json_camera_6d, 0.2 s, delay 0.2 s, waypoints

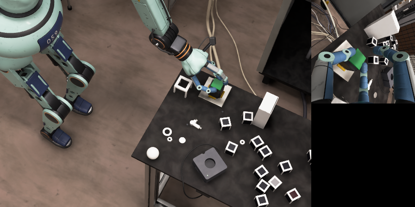R 209 -70 1727, 73 59 34, -20 66 -72, 41, tips 0 -27 146, 28 16 147, -22 15 147. Base. Camera 1594, 2 -45 -90
{"arm": {"position": [0.209, -0.070, 1.727], "rotation": [0.656, -0.460, -0.598, -0.196, 0.661, -0.724], "gripper": 0.041, "thumb": [0.000, -0.027, 0.146], "index": [0.028, 0.016, 0.147], "middle": [-0.022, 0.015, 0.147]}, "base": [0.000, 0.000, 0.000]}

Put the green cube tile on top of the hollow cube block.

{"arm": {"position": [0.210, -0.068, 1.729], "rotation": [0.655, -0.460, -0.599, -0.194, 0.664, -0.722], "gripper": 0.027, "thumb": [0.000, -0.021, 0.144], "index": [0.028, 0.016, 0.147], "middle": [-0.017, 0.006, 0.144]}, "base": [0.000, 0.000, 0.000]}
